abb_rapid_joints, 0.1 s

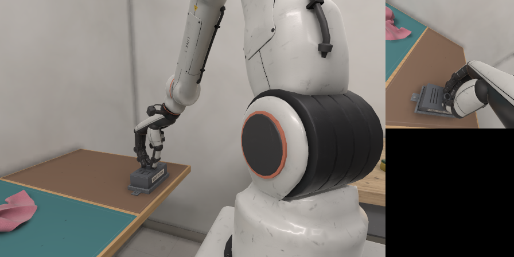R joints 44 18 123 66 23 -101, 512 -310 896, 1 2 -100, 97 -23 1, 14, tips 21 46 176, 34 82 178, 9 81 178, -14 61 79, -31 59 72. Torso joints 532. Base. Camera 73 283 1190, 41 -88 -23, -91 -42 0
MoveAbsJ [44.1,17.7,122.6,65.6,23.0,-100.7], vmax, fine, tool0;
g_MoveTo 13.7;
Set_thumb [21.3,46.3,176.3];
Set_index [34.2,81.8,178.1];
Set_middle [9.3,80.7,177.7];
Set_ring [-14.3,61.3,79.3];
Set_little [-31.5,59.3,71.7];
Set_torso [531.5];
Set_base [0.0,0.0,0.0];

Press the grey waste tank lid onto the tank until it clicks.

MoveAbsJ [44.2,17.7,122.8,66.1,23.1,-101.3], vmax, fine, tool0;
g_MoveTo 0.4;
Set_thumb [21.3,50.7,174.9];
Set_index [33.6,78.7,177.1];
Set_middle [8.8,78.0,176.6];
Set_ring [-14.4,61.6,79.0];
Set_little [-30.9,59.3,71.7];
Set_base [0.2,-0.1,0.0];
